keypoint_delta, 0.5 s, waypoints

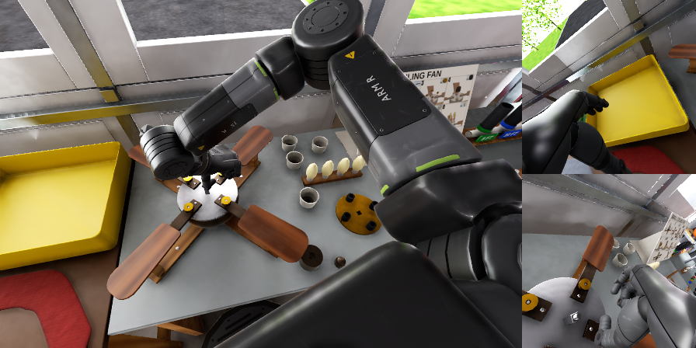R -100 479 355, 0 100 1, 63 -1 77, 22, tips 16 21 107, 17 72 108, 7 44 74, -10 40 66, -22 39 60. L -520 320 161, 0 100 0, 47 0 -88, 96, tips 15 12 123, 21 -106 124, 4 -106 125, -13 -107 122, -28 -104 102. Base. Head -28 52. Camera 644, 0 79 61, 100 0 0

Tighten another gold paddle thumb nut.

R504495482539500486461500511t500499500i501501500m500500500r500501500l500500500 L500500500 B500500500 E501500
